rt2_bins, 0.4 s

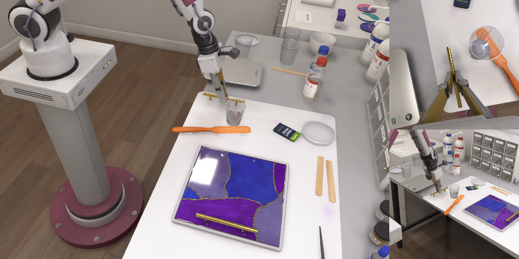R 588 130 41, 33 0 -95, 0 -100 0, 8. Camera 737 -727 721, -20 69 -70, 96 30 2

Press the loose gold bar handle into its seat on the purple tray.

0 138 106 187 128 128 128 255
